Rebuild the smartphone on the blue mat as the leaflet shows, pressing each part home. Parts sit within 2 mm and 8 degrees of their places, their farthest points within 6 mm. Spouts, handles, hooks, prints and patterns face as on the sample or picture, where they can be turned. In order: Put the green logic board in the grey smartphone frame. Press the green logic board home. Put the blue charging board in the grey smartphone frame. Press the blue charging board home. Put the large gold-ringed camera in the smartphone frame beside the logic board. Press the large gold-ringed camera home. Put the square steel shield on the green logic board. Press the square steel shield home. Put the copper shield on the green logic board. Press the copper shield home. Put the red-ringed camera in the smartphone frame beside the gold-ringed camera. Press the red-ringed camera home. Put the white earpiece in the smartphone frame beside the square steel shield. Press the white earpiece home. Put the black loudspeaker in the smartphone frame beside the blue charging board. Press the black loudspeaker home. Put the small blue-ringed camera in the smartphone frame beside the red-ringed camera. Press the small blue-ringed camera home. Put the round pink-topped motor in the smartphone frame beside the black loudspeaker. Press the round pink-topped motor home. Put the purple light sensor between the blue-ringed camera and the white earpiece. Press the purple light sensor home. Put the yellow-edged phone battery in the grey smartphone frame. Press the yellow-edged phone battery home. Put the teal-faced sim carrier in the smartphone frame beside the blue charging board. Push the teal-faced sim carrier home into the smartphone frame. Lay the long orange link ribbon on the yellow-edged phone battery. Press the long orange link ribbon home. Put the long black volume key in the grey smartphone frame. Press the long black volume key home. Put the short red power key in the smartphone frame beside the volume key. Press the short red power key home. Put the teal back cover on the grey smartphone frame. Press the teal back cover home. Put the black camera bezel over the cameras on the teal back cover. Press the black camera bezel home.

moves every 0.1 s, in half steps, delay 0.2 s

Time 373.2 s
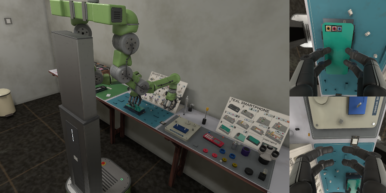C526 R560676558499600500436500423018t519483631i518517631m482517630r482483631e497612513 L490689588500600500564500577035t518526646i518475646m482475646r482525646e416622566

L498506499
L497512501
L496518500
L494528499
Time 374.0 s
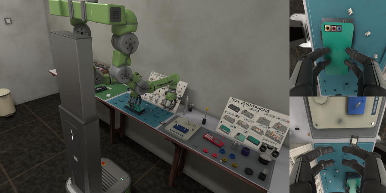C526 R559676558500600501436500423018t519483631i518517631m482517630r482483631e498612513 L491690588501600500564499577039t518527646i518472645m482473646r482526646e417622566

Lt500494498i500507499m500507499r500491498
Lt500492499i500509499m500510499r500489498
Lt500500502i500502502m500502502r500497501
Lt500515505i500487505m500488504r500517505
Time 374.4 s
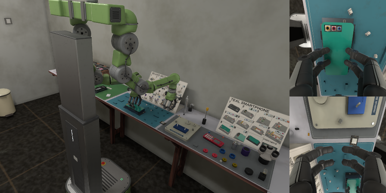C526 R560676558500600501436500423018t519483631i518517631m482517630r482483631e498612513 L491690588501600500564499577039t519527646i518472645m482473645r482524645e417622566

Lt500537504i500465505m500469505r500541505
Lt500542501i500458502m500453501r500543503
Lt500541499i500459501r500543500
Lt500519496i500463499m500459498r500527496
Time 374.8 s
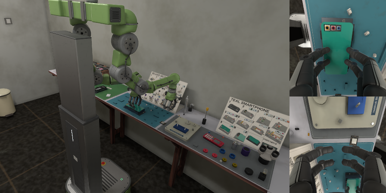C526 R559676558500600501436500423018t519483631i518517631m482517630r482483631e498612513 L491689589502600502564497576057t519544651i518470648m482469648r482536650e417622566

Li500462495m500457493r500514496
Li500459493m500454490
Li500459490m500450487
Lt500501499i500456487m500450483
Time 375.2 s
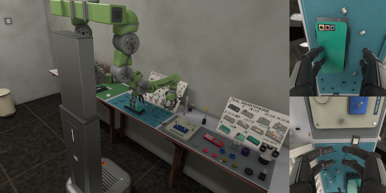C526 R560677559499600500436500423018t519483631i518517631m482517630r482483631e498612513 L493689591501600498565501576103t519573647i518454651m482455651r482573647e419621567

Li500452483m500447479
Li500490495m500441474
R500498496 L467544476t500495500i500512505m500452483r500497500
R507498479 L467514476t500487500i500525508m500465489r500491500
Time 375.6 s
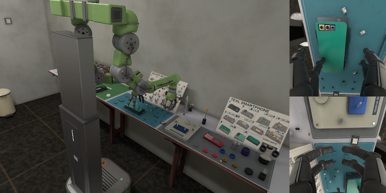C526 R560676559500600500436500423018t519483631i518517631m482517630r482483631e497612513 L493688591502600497565501576126t519574646i518410639m482456655r482574646e420621567

R513498455 L463480476507502504500t500484500i500523505m500468491r500488500
R519498422 L449460482508514502500i500517502m500465491r500488500
R523496397 L446446494506522497500t500493500i500513501r500489500
R529498382 L441470500503520499500t500495500i500513500r500489500
